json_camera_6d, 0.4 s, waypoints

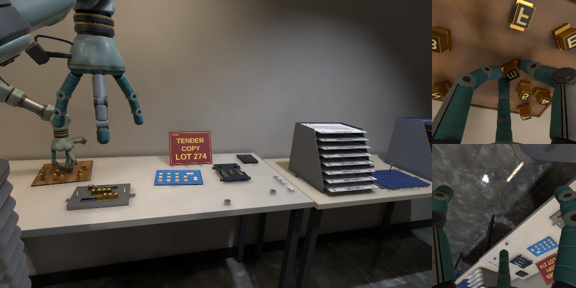R -209 -37 452, -6 96 29, -43 -28 86, 142, tips 0 -82 147, 71 41 147, -71 41 147. L -720 109 1179, -6 96 29, 93 16 -34, 22, tips 0 34 147, 10 -6 147, -10 -6 147. Base. Camera 519, 6 -96 -29
{"right": {"position": [-0.209, -0.037, 0.452], "rotation": [-0.902, 0.069, -0.426, -0.427, -0.285, 0.858], "gripper": 0.142, "thumb": [0.000, -0.082, 0.147], "index": [0.071, 0.041, 0.147], "middle": [-0.071, 0.041, 0.147]}, "left": {"position": [-0.720, 0.109, 1.179], "rotation": [0.374, -0.248, 0.894, 0.926, 0.161, -0.342], "gripper": 0.022, "thumb": [0.000, 0.034, 0.147], "index": [0.010, -0.006, 0.147], "middle": [-0.010, -0.006, 0.147]}, "base": [0.000, 0.000, 0.000]}

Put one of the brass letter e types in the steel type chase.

{"right": {"position": [-0.209, -0.037, 0.452], "rotation": [-0.902, 0.070, -0.425, -0.427, -0.286, 0.858], "gripper": 0.142, "thumb": [0.000, -0.082, 0.147], "index": [0.071, 0.041, 0.147], "middle": [-0.071, 0.041, 0.147]}, "left": {"position": [-0.720, 0.109, 1.179], "rotation": [0.374, -0.249, 0.893, 0.926, 0.161, -0.342], "gripper": 0.000, "thumb": [0.000, 0.019, 0.147], "index": [0.002, -0.001, 0.143], "middle": [-0.002, -0.001, 0.143]}, "base": [0.000, 0.000, 0.000]}
